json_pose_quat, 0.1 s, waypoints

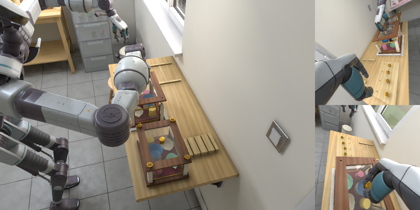R 663 -3 208, -11 -20 -98, 64 74 -22, 12, tips 21 40 152, 35 71 154, 8 74 154. L 621 461 236, -1 0 -100, -71 71 0, 19, tips 21 -31 153, 23 -86 155, 9 -55 93. Base. Camera 474 -1040 1067, 19 69 -70, 97 -25 1
{"right": {"position": [0.663, -0.003, 0.208], "rotation": [0.016, -0.344, -0.932, 0.111], "gripper": 0.012, "thumb": [0.021, 0.040, 0.152], "index": [0.035, 0.071, 0.154], "middle": [0.008, 0.074, 0.154]}, "left": {"position": [0.621, 0.461, 0.236], "rotation": [0.003, 0.383, -0.924, -0.001], "gripper": 0.019, "thumb": [0.021, -0.031, 0.153], "index": [0.023, -0.086, 0.155], "middle": [0.009, -0.055, 0.093]}, "base": [0.000, 0.000, 0.000]}

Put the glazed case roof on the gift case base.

{"right": {"position": [0.662, -0.003, 0.193], "rotation": [0.015, -0.344, -0.932, 0.110], "gripper": 0.001, "thumb": [0.023, 0.063, 0.144], "index": [0.031, 0.059, 0.150], "middle": [0.009, 0.064, 0.149]}, "left": {"position": [0.621, 0.460, 0.236], "index": [0.022, -0.085, 0.155], "middle": [0.009, -0.054, 0.092]}}
